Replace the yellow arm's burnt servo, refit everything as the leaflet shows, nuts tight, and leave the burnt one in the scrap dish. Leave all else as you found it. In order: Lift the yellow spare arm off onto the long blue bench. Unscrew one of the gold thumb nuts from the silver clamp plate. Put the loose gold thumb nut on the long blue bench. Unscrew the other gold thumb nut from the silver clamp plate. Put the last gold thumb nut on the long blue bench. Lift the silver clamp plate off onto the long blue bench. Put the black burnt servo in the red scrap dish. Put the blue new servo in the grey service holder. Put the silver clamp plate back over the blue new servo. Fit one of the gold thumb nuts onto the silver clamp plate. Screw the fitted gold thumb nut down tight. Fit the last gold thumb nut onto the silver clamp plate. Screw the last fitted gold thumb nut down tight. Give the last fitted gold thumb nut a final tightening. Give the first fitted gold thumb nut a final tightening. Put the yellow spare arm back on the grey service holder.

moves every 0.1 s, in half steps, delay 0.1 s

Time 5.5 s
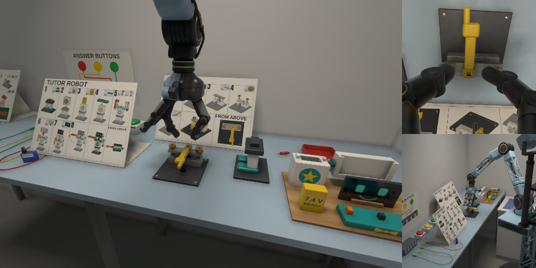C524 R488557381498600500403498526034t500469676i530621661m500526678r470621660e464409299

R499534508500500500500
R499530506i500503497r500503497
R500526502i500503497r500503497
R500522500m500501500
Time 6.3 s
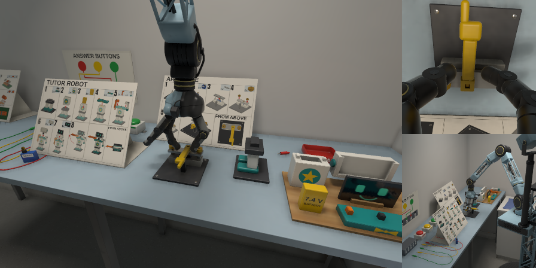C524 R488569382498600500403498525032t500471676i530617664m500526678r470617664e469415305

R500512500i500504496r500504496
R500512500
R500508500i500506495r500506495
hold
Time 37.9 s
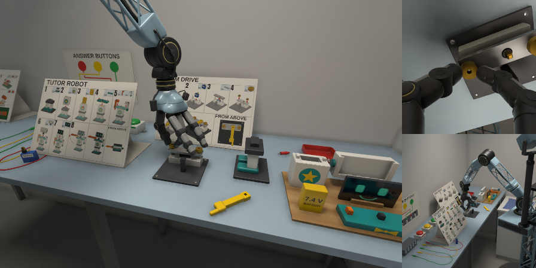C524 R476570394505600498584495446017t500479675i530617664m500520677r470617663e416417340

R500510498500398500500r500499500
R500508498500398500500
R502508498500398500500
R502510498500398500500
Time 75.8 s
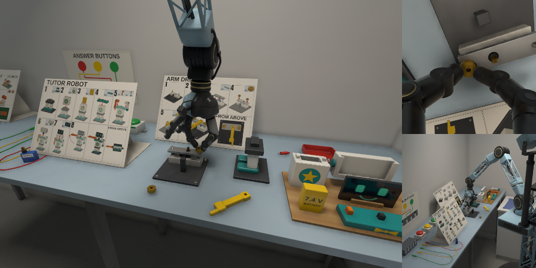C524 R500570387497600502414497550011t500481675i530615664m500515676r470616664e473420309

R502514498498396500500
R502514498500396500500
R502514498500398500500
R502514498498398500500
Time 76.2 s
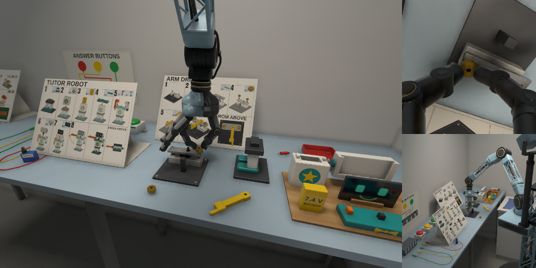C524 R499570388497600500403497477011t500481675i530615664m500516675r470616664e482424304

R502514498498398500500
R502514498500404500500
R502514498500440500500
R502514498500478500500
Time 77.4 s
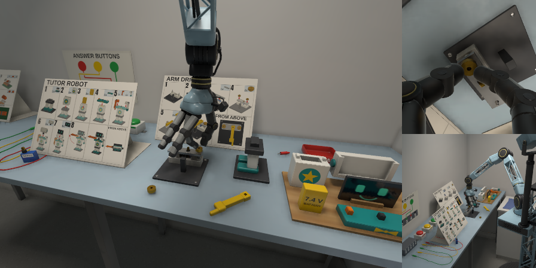C524 R500568387497600498417497444013t500481675i530622659m500517678r470621660e487427299

R502500498500600500500r500503497
R498500500500600500500
R498498500500602500500
R500498498500602500500r500503497
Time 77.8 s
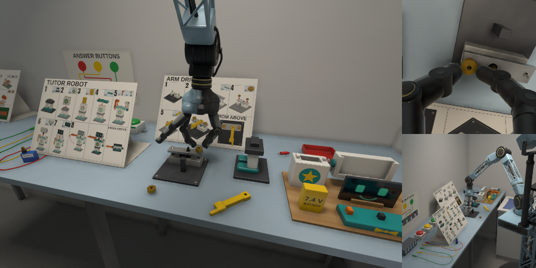C524 R500568387497600500400497506016t500479676i530625656m500519678r470619662e479422304

R500500500500600500500r500503497
R500502500500600500500r500503497
R500500500500600500500r500507494
R498498498500600500500
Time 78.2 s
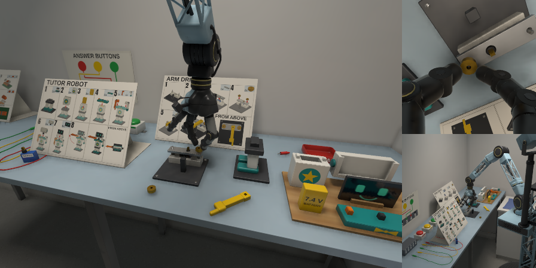C524 R500568387498600503440496580016t500479676i530625656m500519678r470617663e469418310

R498500498500600500500r500508493
R498500500500600500500r500503497
R498500502500602500500
R500500502500602500500
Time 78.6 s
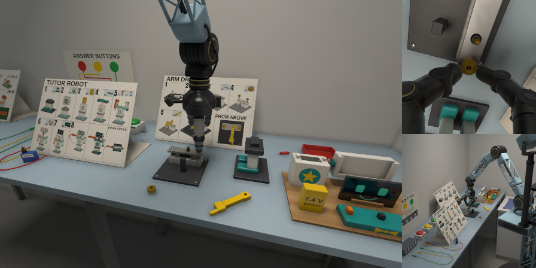C524 R500568387500600504511496599016t500479676i530625656m500519678r470625657e460415316

R500500500498600500500
R500500500498600500500
R498500500500600500500
R498500500500600498500
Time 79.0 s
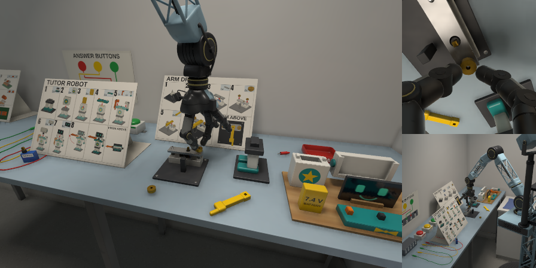C524 R500568387502600502576497565016t500479676i530625656m500519678r470625657e450414323

R500500500500600498500
R500500502500600500500
R500500500500600500500
R500500500498600500500
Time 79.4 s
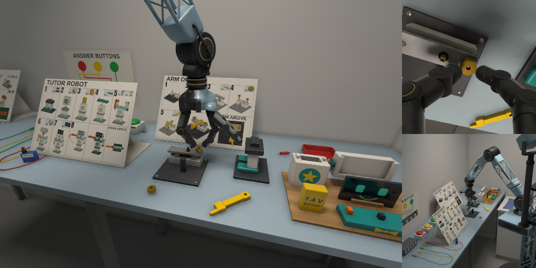C524 R500568387503600500600497495016t500479676i530625656m500519678r470625657e440415330

R498500502498600500500
R500502502500602500500
R500502500500602500500
R500500500498600500500
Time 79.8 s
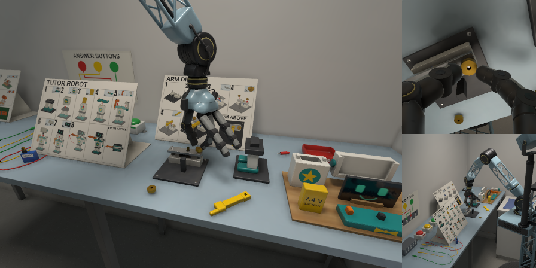C524 R500568387502600498569497427016t500479676i530625656m500519678r470625657e432419338

R500500500498600500500
R500502500500600500500
R502500500500600500500
R502500500498600500500
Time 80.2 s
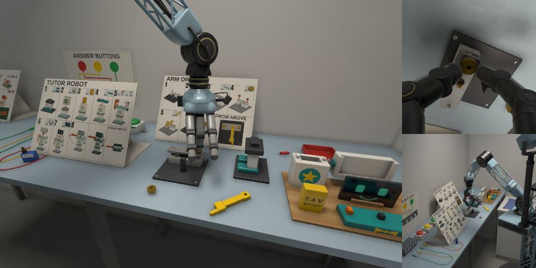C524 R500568387500600497510497401016t500479676i530625657m500519678r470625657e424423344

R500500500498596500500
R498502498500562500500
R500500498500524500500
hold
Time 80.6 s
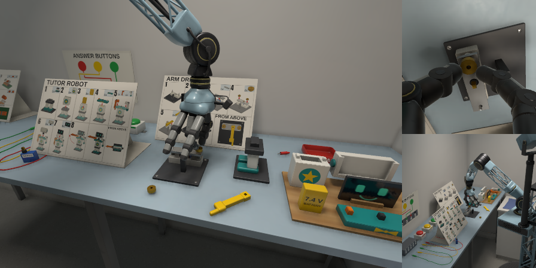C524 R500568387498600497448496415016t500479676i530625657m500519678r470625657e418428350

hold
R500514500t500501500m500498500
R502526500500492500500t500503499i500499501m500495498r500499501
R502522500500458500500t500501500m500499500r500500501
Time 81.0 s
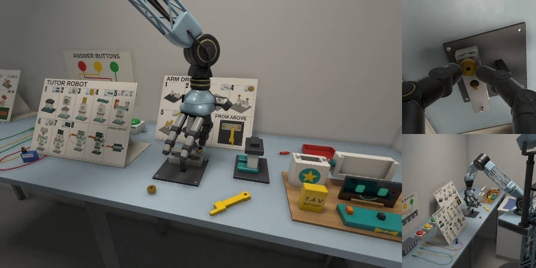C524 R500570387498600497447496415015t500479676i530625657m500518678r470625657e419428350

R500512500500420500500t500502499m500494498r500499501
R500510498500400500500t500504499i500495504m500490497r500496503
R500510498500396500500i500494505
R498510498500396500500i500494505r500499501
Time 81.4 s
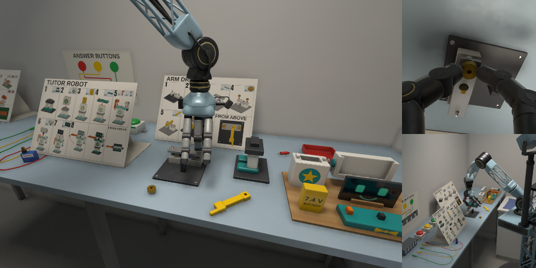C524 R500570387500600496492496400016t500480675i530623658m500519678r470622660e423426347

R500510498500398500500i500496503m500491498r500502498
R500510498500398500500i500497502
R500510498500396500500
R500510498500396500500r500497502
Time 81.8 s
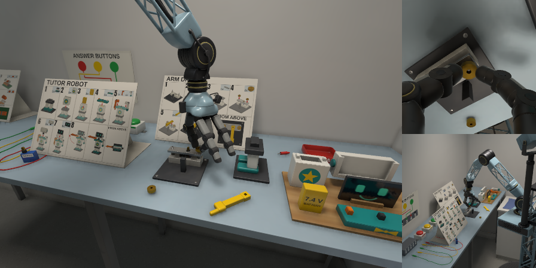C524 R500570387503600497570496429016t500480675i530616664m500519678r470619662e430421341

R500510498500398500500
R500510498500398500500
R500510498500396500500
R500510498500396502500
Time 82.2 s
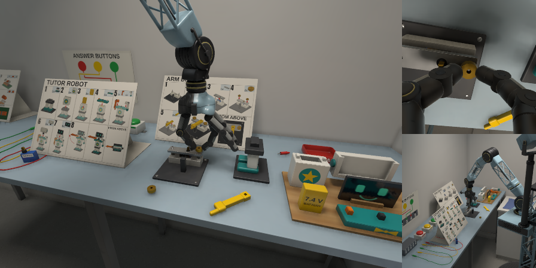C524 R500570387504600500600496496016t500480675i530616664m500519678r470616664e439417333

R500510498500398502500
R502510498500398500500
R502510498500398500500i500499501
R500510500500398500500
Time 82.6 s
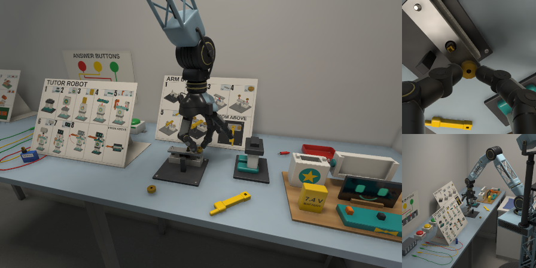C524 R500570387503600502575496566016t500480675i530616664m500519678r470616664e448415326

R502510500500396500500
R502510500500396502500
R502510500500398502500
R500510500500398500500
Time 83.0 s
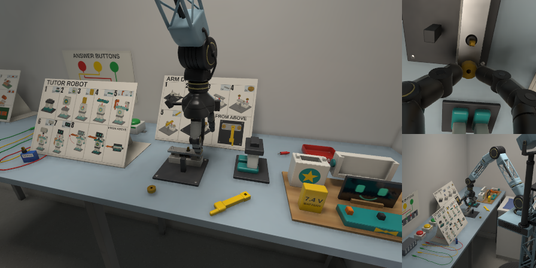C524 R500570387500600503509497600016t500480675i530615665m500518678r470616664e458416318

R500510500500396500500
R502510500500396500500
R502510500500398502500
R500510500500398502500
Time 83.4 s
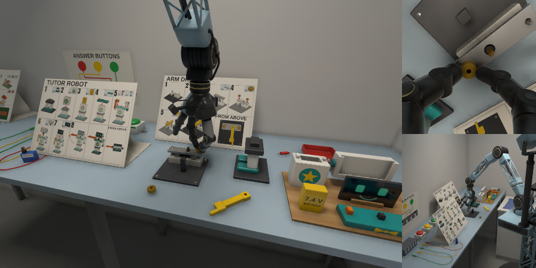C524 R500570387498600503438497578016t500480675i530615665m500519678r470616664e468418312

R500510500500398500500
R500510500500396500500
R500510500500396500500
R502510500500398500500
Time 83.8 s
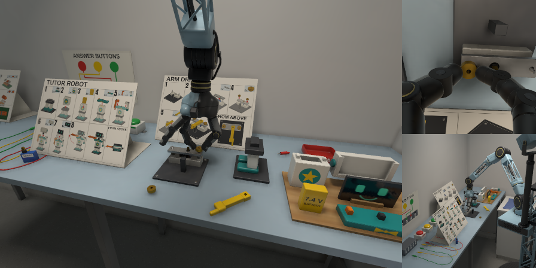C524 R499570387497600500401497514016t500480675i530615665m500518678r470616664e478422306

R502510500500398500500r500499501e550534476
R502510500498398500500
R502510500498400500500
R500510500500406500500
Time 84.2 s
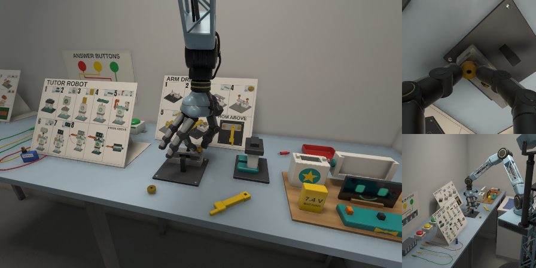C524 R500570387498600498418497443016t500480675i530615665m500519678r470616664e487428301

R502508498500438502500
R502510498500474502500
hold
hold
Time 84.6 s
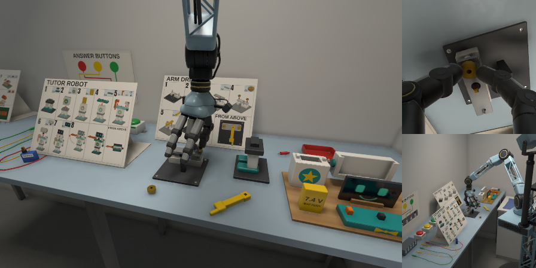C524 R500570388498600497444496417016t500480675i530615665m500519678r470615665e492432298

R502496498t500503499m500493498
R502484498500508500500t500501500m500497500
R500484498500540498500t500499500m500501500
R500492500500576500500i500502499r500502499
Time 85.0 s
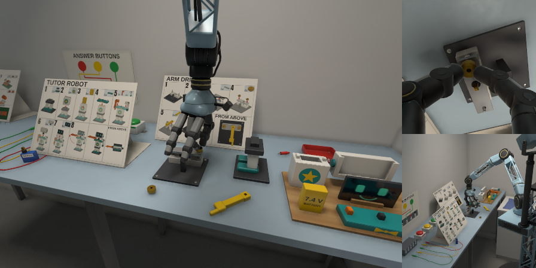C524 R500568387498600497440496420011t500481675i530615665m500516677r470615665e491431297

R500498502500596500500i500505496r500505496
R500500500500600500500i500507495r500506495
R498498500500600500500i500506495r500505496
R500498500500600500500i500505496r500505496
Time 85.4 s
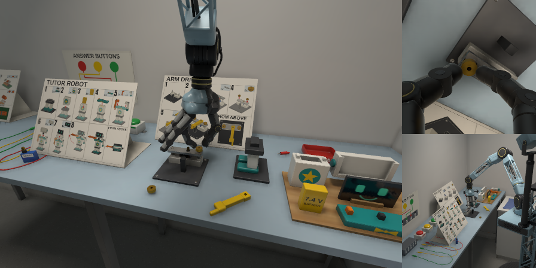C524 R500568387497600499402497478016t500479675i530621660m500519678r470618663e484425301

R502500500500602500500r500505496
R500500498500602500500r500503497
R498500500500600500500
R498500500500600500500
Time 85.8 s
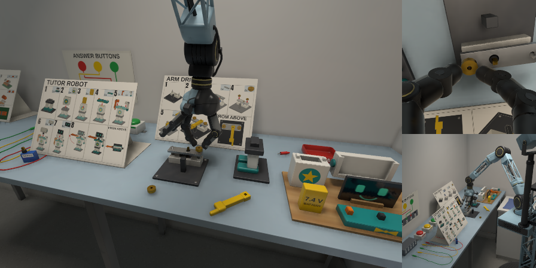C524 R500568387497600502414496552016t500479675i530624657m500519678r470624658e475420306

R500500500500600500500
R500498500500600500500
R498500498500600500500
R498500500500600500500
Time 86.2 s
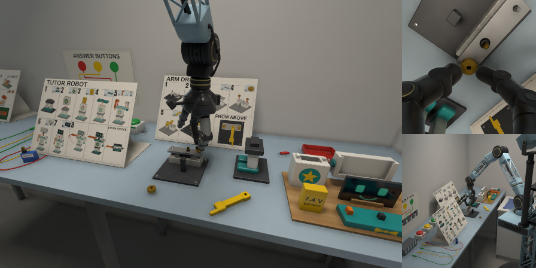C524 R500568387499600503473496596016t500479675i530624657m500519678r470625657e466416312

R498500500500600500500
R500500500500600500500
R500500500498602500500
R498500500498602500500
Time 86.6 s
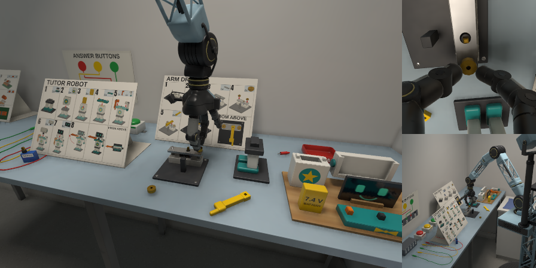C524 R500568387501600503546496589016t500479675i530624657m500519678r470625657e456414318

R498500502500600498500
R500498502500600498500
R500498500500600500500
R500500500500600500500
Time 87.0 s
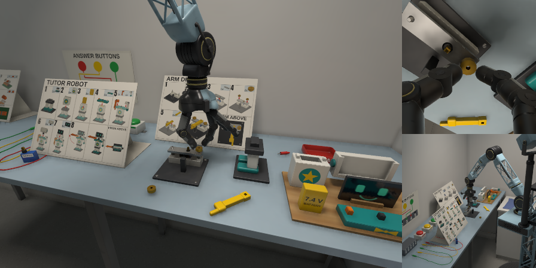C524 R500568387503600501595497532016t500479675i530624657m500519678r470625657e446414326

R500502500500600500500
R498502502498600500500e463512533
R498502502498600500500
R500500500500602500500
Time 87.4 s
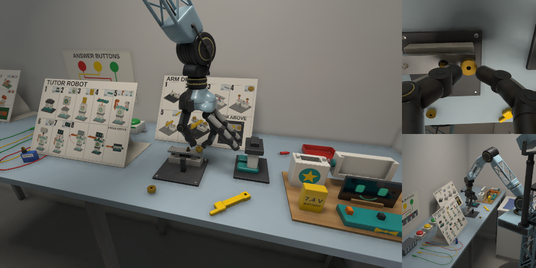C524 R500568387503600499591497459016t500479675i530624657m500519678r470625657e437416333

R500500500500602500500
R502500500498600500500
R500500500498600500500
R500500500500600500500
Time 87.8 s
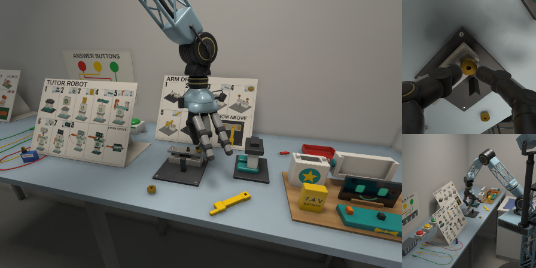C524 R500568387501600497538497407016t500479675i530624657m500519678r470625657e430420340

R500500500500600498500
R500502500498600500500
R500502500498596500500
R502500500500562500500
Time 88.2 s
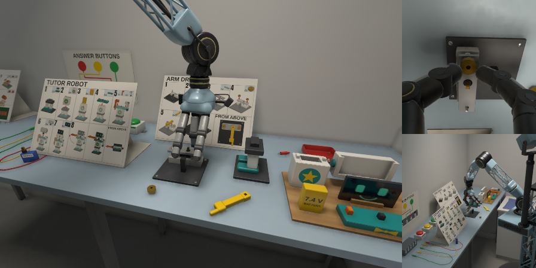C524 R499568387499600497464496407016t500479675i530624657m500519678r470625657e422425346

R500500498500524500500
hold
hold
R502514500m500499500
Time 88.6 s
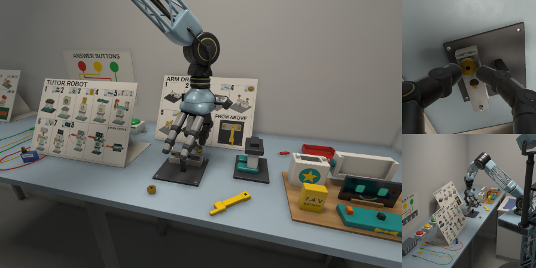C524 R500568387498600497446496416016t500479675i530624657m500519678r470625657e420427349

R502524500500492500500t500501500m500497499
R502520502500458500500t500507498i500498502m500488496r500496504
R498508500500420500500t500503499i500499500m500493498r500499501
R498508500500400500500t500503499i500498501m500492498r500497503
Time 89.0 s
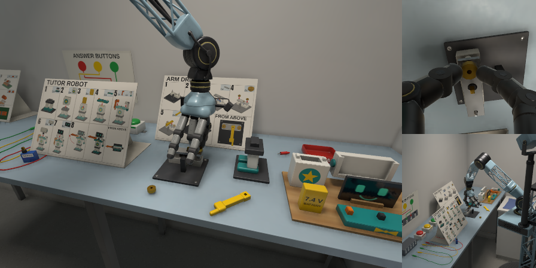C524 R500570387499600496465496406016t500480675i530624658m500519677r470624658e422427349

R500508500500396500500i500499501
R498508500500396500500i500501499
R498508500500396500500i500502498
R498508498500398500500r500499501
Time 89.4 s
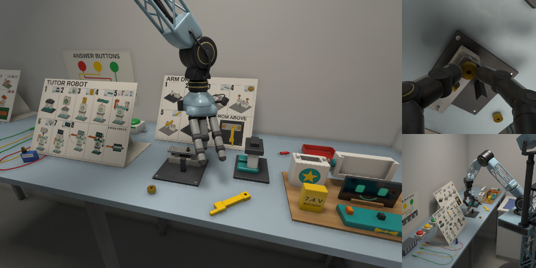C524 R500570387502600496539496408017t500479675i530620661m500519677r470621660e428422343

R500508498500398502500i500498502
R500508498500398502500t500504499i500497502
R500508498500396500500
R498508498500396500500
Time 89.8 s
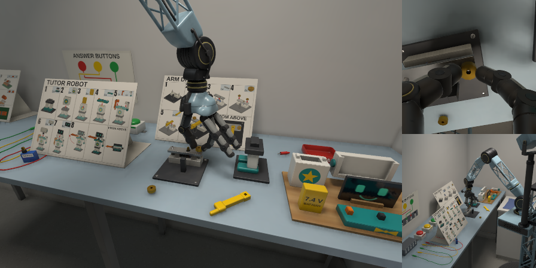C524 R500570387503600498591496460017t500479675i530618663m500519677r470620661e436419336

R500508498500398500500
R500508498500398502500
R500508498500396502500
R500508498500396500500
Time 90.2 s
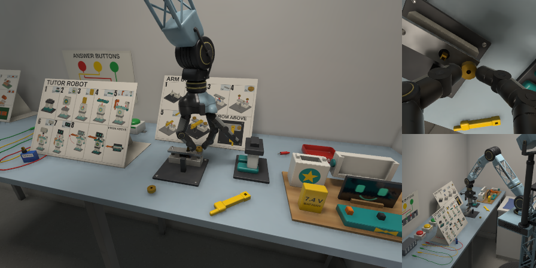C524 R500570387504600501594496534017t500479675i530617663m500518677r470620661e445416328

R500508498500398500500
R500508498500398502500
R502508498500398502500
R502508498500398500500
